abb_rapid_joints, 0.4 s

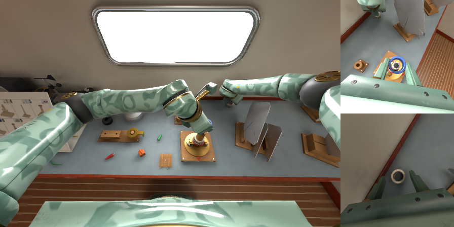R joints 94 30 -129 65 -139 67 92, 644 -384 63, 40 -49 -78, -78 -62 0, 66. L joints 76 10 -79 115 -149 86 6, 371 -132 215, 19 -57 -80, -94 -33 0, 43. Torso joints 342. Base. Head 0 52. Camera 140 0 571, 62 0 -79, 0 -100 0
T_ROB_R: MoveAbsJ [94.2,29.5,-129.1,64.7,-138.7,66.9,91.9], vmax, fine, tool0;
T_ROB_R: g_MoveTo 65.9;
T_ROB_L: MoveAbsJ [76.2,9.9,-79.2,114.9,-149.1,85.9,5.8], vmax, fine, tool0;
T_ROB_L: g_MoveTo 42.8;
Set_torso [342.0];
Set_base [0.0,0.0,0.0];
Set_head [-0.1,52.0];

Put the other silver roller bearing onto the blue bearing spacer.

T_ROB_R: MoveAbsJ [91.3,28.4,-128.1,60.1,-138.0,64.6,91.0], vmax, fine, tool0;
T_ROB_L: MoveAbsJ [75.1,9.8,-80.3,114.3,-150.1,85.0,5.9], vmax, fine, tool0;
T_ROB_L: g_MoveTo 32.8;
Set_head [0.0,52.0];
